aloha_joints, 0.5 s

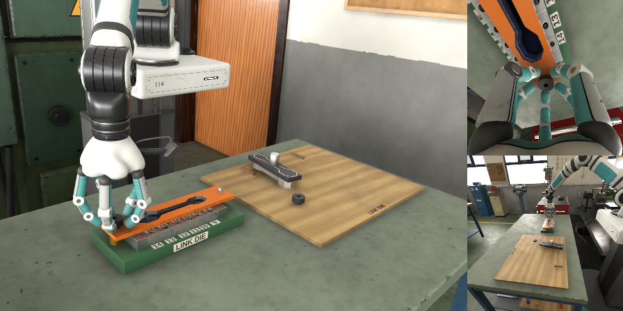R joints 38 47 83 0 50 39, 548 -388 78, 0 0 -100, 21 -98 0, 38, tips 0 -27 147, 26 -9 146, 16 22 147, -16 22 146, -26 -9 146. Torso joints 742. Base. Camera 1150 -684 457, -68 64 -36, 67 74 6
[0.672, 0.825, 1.441, -0.001, 0.873, 0.686, 0.24, 0.000, -0.027, 0.147, 0.026, -0.009, 0.146, 0.016, 0.022, 0.147, -0.016, 0.022, 0.146, -0.026, -0.009, 0.146, 0.742, 0.000, 0.000, 0.000]

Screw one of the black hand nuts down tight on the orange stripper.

[0.672, 0.829, 1.433, -0.001, 0.881, -0.367, 0.25, 0.000, -0.027, 0.147, 0.026, -0.009, 0.147, 0.017, 0.022, 0.146, -0.017, 0.022, 0.146, -0.026, -0.009, 0.146, 0.742, 0.000, 0.000, 0.000]
